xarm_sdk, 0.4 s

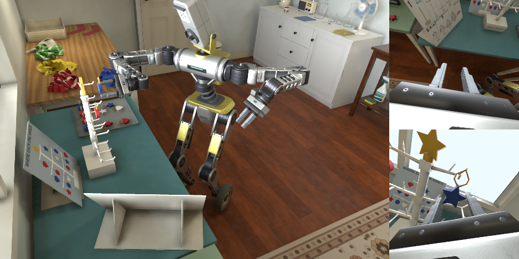R 503 -299 365, 84 -54 0, -44 -68 59, 54. L 321 364 317, 59 -37 -72, -58 -81 -5, 36. Base. Camera 1339 730 1026, -70 -42 -58, -53 85 2
right.set_servo_cartesian([503.4, -299.3, 364.8, 89.9, -53.8, 57.2])
right.set_gripper_position(417)
left.set_servo_cartesian([320.9, 364.3, 316.9, -176.0, -44.1, -38.1])
left.set_gripper_position(277)
base.move(0.0, 0.0, 0.0)

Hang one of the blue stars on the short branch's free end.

right.set_servo_cartesian([521.1, -310.7, 363.9, 89.7, -52.8, 57.9])
right.set_gripper_position(374)
